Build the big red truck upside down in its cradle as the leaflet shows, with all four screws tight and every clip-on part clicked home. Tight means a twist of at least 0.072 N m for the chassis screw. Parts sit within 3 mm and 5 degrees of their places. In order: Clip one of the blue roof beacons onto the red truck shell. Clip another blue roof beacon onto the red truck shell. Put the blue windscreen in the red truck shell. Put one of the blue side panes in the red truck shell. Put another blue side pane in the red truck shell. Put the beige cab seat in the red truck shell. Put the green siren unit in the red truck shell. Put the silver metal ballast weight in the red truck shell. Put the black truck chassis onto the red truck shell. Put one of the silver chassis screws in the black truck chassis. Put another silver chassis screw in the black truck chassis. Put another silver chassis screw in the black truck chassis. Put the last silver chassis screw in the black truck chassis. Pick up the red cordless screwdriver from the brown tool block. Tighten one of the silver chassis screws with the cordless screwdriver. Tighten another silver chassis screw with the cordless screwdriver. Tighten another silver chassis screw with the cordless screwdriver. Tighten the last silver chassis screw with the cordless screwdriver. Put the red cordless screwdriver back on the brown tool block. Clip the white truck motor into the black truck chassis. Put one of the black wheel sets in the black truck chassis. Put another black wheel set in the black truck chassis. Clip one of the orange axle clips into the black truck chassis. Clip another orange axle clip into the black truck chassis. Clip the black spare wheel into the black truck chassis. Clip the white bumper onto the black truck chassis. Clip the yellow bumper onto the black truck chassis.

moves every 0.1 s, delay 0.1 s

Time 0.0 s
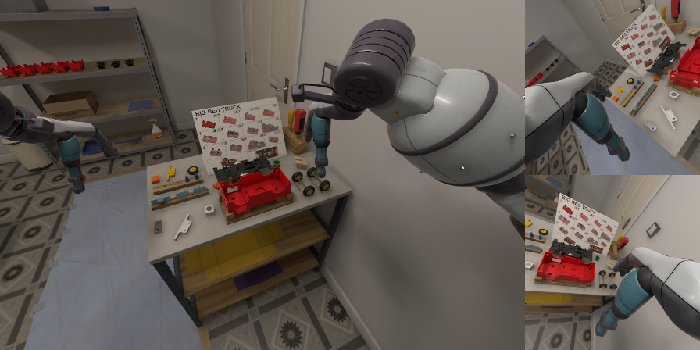C541 R532573358500600501501499600119t521486652i530630654m506630655e630573301 L390588358500600499498499400119t521513652i530370654m506370654e344594247

hold
B501502500
B505507500
B511515500
B516522500
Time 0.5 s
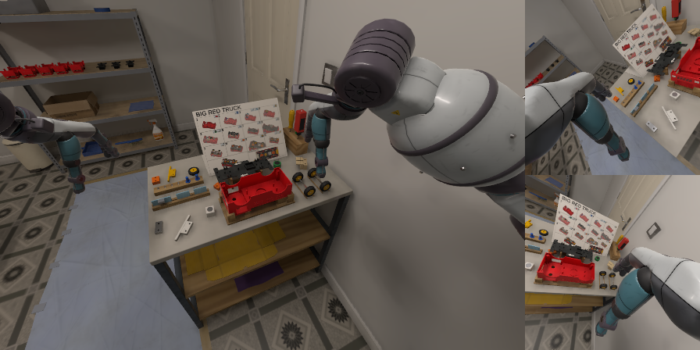C540 R532573359499600501501499600119t521486652i530630654m506630655e628573302 L390587359500600500498500400119t521513652i530370654m506370654e343594248

B520528500
B523532500
B525534500
B526534500
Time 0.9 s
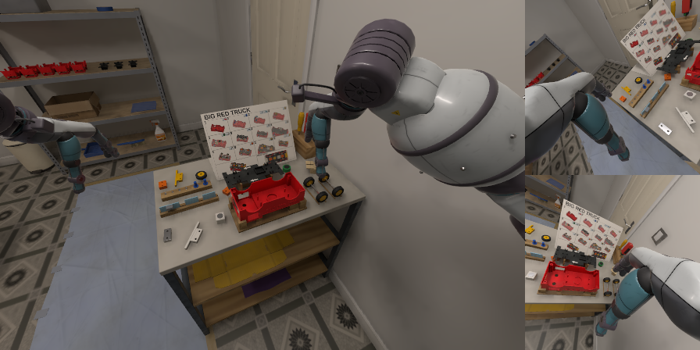C541 R532573358500600501501499600119t521486652i530630654m506630655e630573301 L390588358500600499498499400119t521513652i530370654m506370654e344594247

B525533500
B522531500
B519527500
B515521500
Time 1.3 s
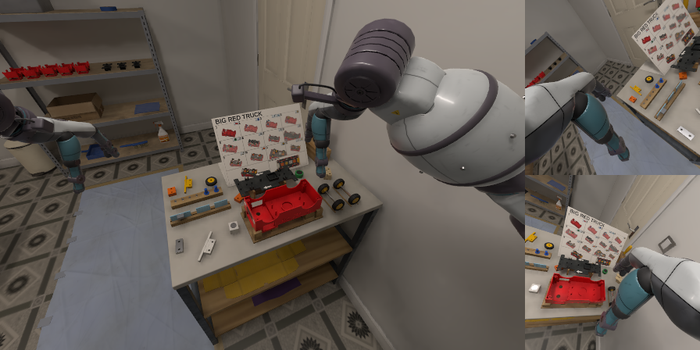C541 R532573358500600500501500600119t521486652i530630654m506630655e630573301 L390588358500600499498499400119t521513652i530370654m506370654e345594247

B510514500
B505506500
hold
hold
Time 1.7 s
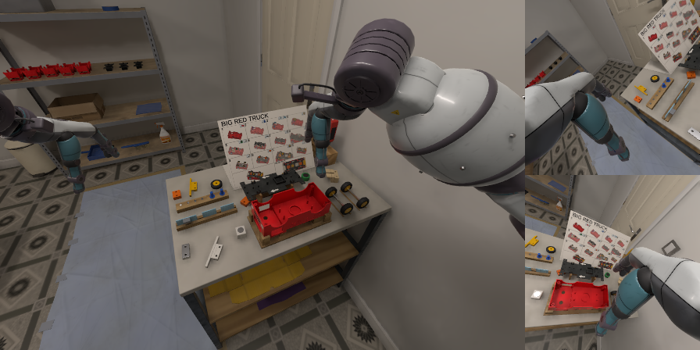C541 R532573358500600500501500600119t521486652i530630654m506630655e630573301 L390588358500600499498499400119t521513652i530370654m506370654e345594247

hold
hold
hold
hold
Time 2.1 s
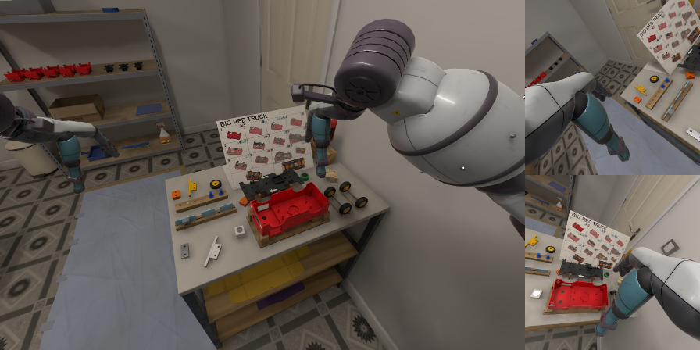C541 R532573358500600501501499600119t521486652i530630654m506630655e630573301 L390588358500600499498499400119t521513652i530370654m506370654e344594247

hold
hold
hold
R499501500
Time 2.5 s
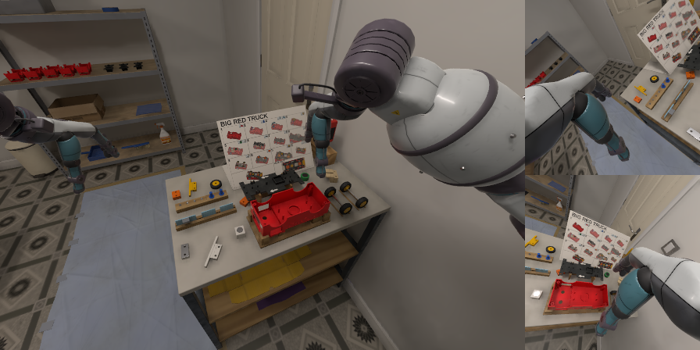C541 R532573358500600501501499600119t521486652i530630654m506630655e629573301 L390588358500600499498499400119t521513652i530370654m506370654e344594247

R498502499499500502500
R497503498498501503500
R497504497497501505500e502501497
R495505497496501506500e503501497
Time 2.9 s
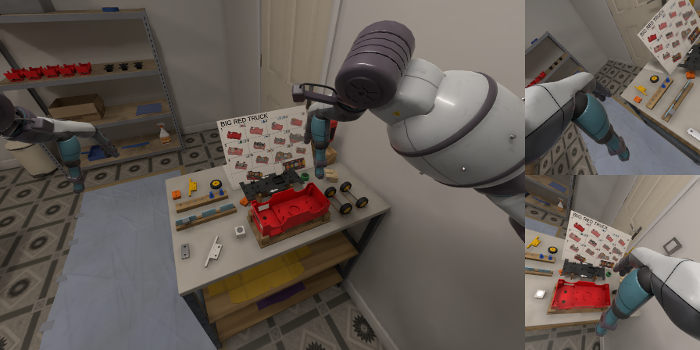C541 R531574357496600498502502600119t521486652i530630654m506630655e630574301 L390588358500600499498499400119t521513652i530370654m506370654e344594247

R494506496495501507500e503502496
R492507494494502509500e503504496
R491506493493503511500e504504494
R490507492491504512500e504506494
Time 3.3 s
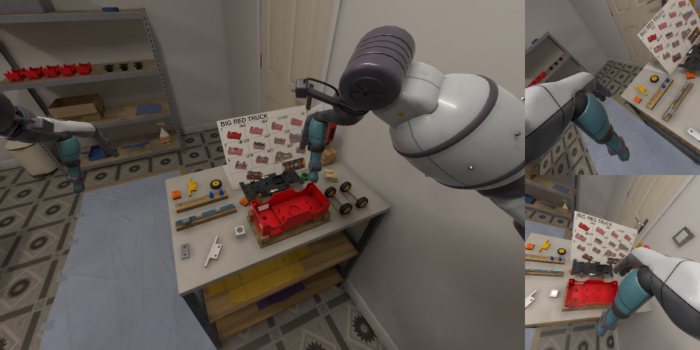C541 R527577355483598490504511599119t521486652i530630654m506630655e631575299 L390588358500600499498499400119t521513652i530370654m506370654e344594247

R489506491490504513500e505505493
R488507489489504514500e506507492
R488505489488505516500e507507490
R487503488486507517500e507507490
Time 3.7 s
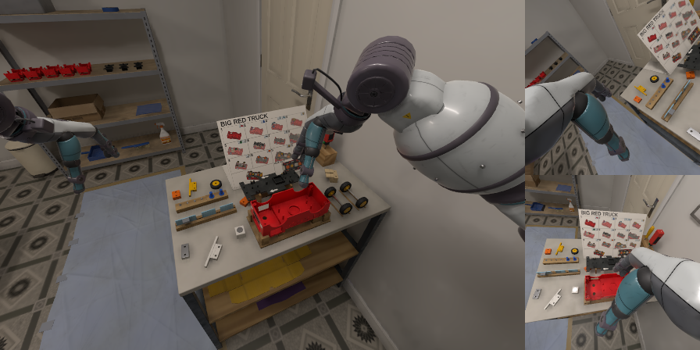C541 R521579350463590476506528596119t521486652i530630654m506630655e633577296 L390588358500600499498499400119t521513652i530370654m506370654e344594247

R487501487484508518500e507507489
R486499486483509519500e507508488
R487497487481510520500e508508487
R488494487479510520500e508508487
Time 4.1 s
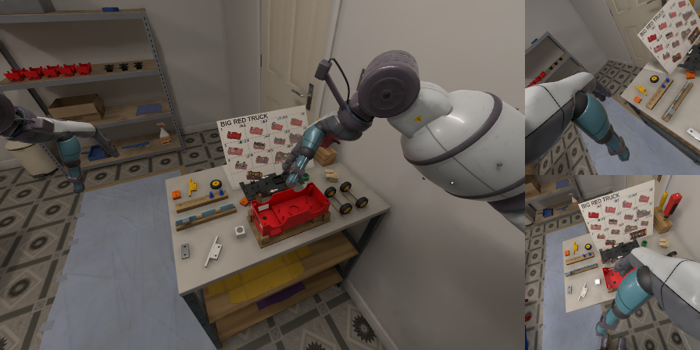C541 R514578343438569463507552585119t521486652i530630654m506630654e636581291 L390588358500600499498499400119t521513652i530370654m506370654e344594247

R489490488477511521500e508508487
R490486489475513521500e508507486
R492483491472514521500e509508485
R495478494470514522500e509507484
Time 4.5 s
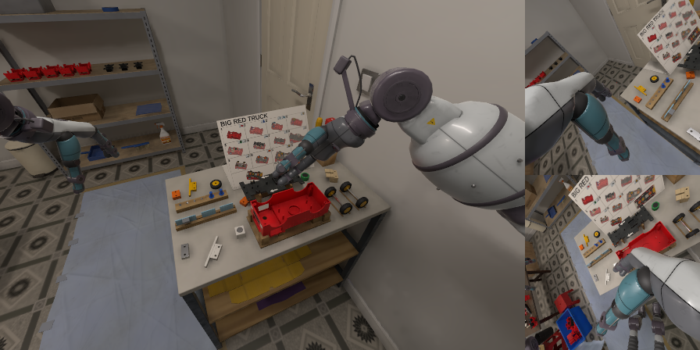C541 R509570338415532458501580560119t521486652i530630654m506630654e640583286 L390587358500600499498499400119t521513652i530370654m506370654e344594247

R498477497468514522500e509508483
R502474501466514521500e509507483
R505473505464514521500e509506482
R509472510462514522500e509507482
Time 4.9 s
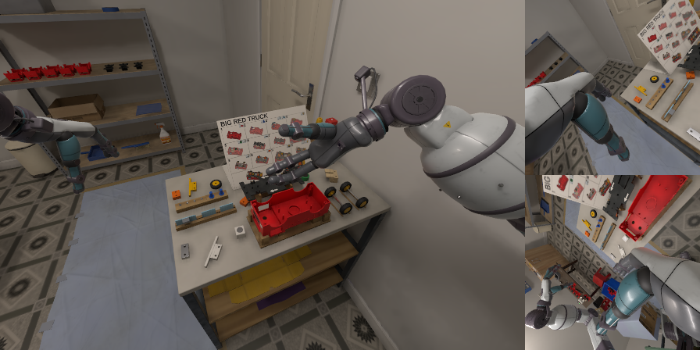C541 R509558339405487472482597517119t521486652i530630654m506630654e644586279 L390588358500600499498499400119t521513652i530370654m506370654e344594247

R514471515460514522500e509507481
R519473519458513521500e509506481
R523473522457512521500e509505480
R528477526455511522500e509505480
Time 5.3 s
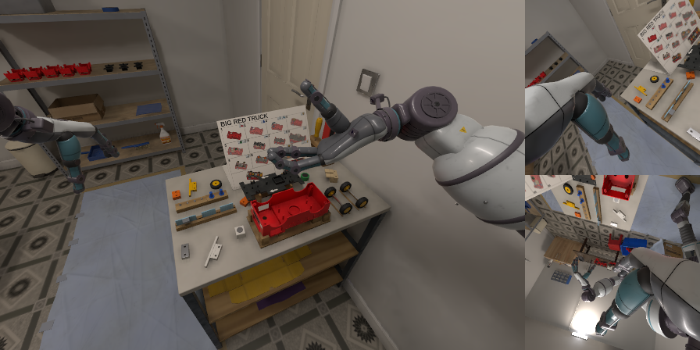C541 R516545348412453510453582467119t521486652i530630654m506630654e648588271 L390588358500600499498499400119t521513652i530370654m506370654e344594247

R532480529454510523500e509505480
R536485532453509523500e509505480
R540489534453508524500e508504480
R543494535453506525500e508503480
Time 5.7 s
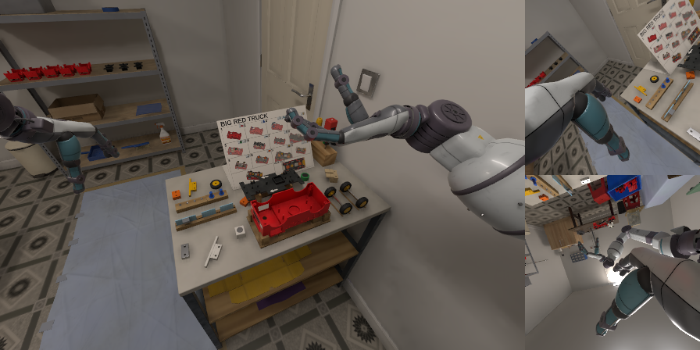C541 R531537363433451556428527436119t521486652i530630654m506630654e652589263 L390588358500600499498499400119t521513652i530370654m506370654e344594247

R546498535453505526500e508502480
R544501536454505527500e506503483
R528499535460507525500e502502492
R506494531471509519500e497501505
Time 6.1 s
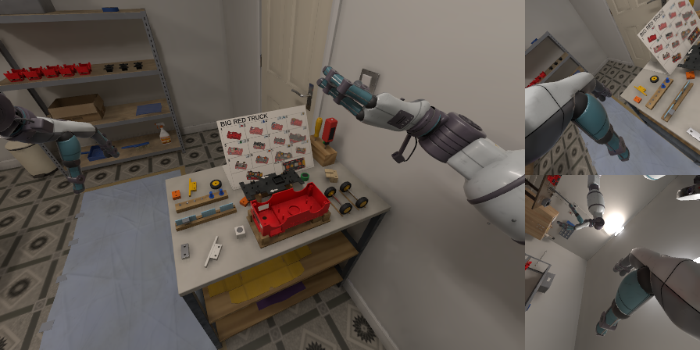C541 R548538379451478584426459447119t521486652i530630654m506630654e654588257 L390588358500600499498499400119t521513652i530370654m506370654e344594247

R489492525479510512500
R483494521482510508500
R483495518482510507500
R484499514482510506500
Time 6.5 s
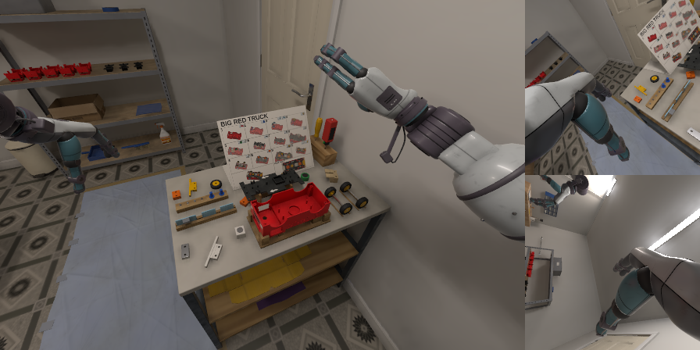C541 R544536390465499594428436473119t521486652i530630654m506630654e652587264 L390588358500600499498499400119t521513652i530370654m506370654e344594247

R483502511482509505500
R484505508482508504500e493495518
R485509506481508504500e493495517
R488517505480508503500e494495514
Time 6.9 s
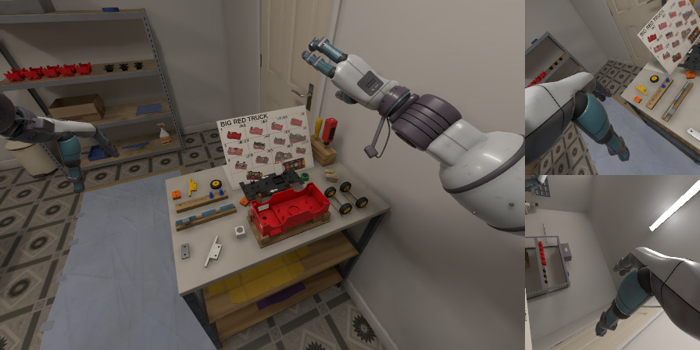C541 R538540394476523594431427500119t521486652i530630654m506630654e649585271 L390588358500600499498499400119t521513652i530370654m506370654e344594247

R494523504479508503500e496493512
R499529502478508503500e498493509
R502531500478509503500e498493508
R504526499478510503500e499490508
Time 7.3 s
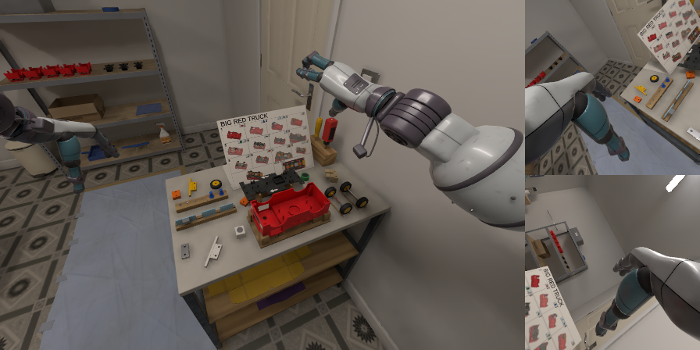C541 R537552395486550585437429531119t521486652i530630654m506630654e648583275 L390587358500600499498499400119t521513652i530370654m506370654e344594247

R510518498478510505500e501486508
R517506496477510507500e504481506
R523495495478510509500e506477504
R524488493480510509500e507475502
